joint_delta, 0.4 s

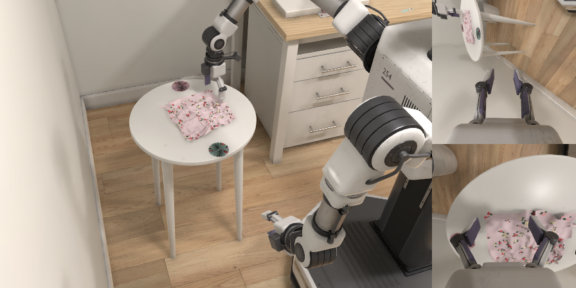R joints 135 66 97 -73 -42 -5, 423 -589 644, 0 0 -100, -25 97 0, 93. L joints 123 3 117 88 -50 -78, 484 91 737, 7 -78 -62, -14 61 -78, 40. Torso joints 490. Camera 813 688 1662, -21 -69 -70, -96 29 0

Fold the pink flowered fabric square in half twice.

R539515511483462510500 L499500499500500500500
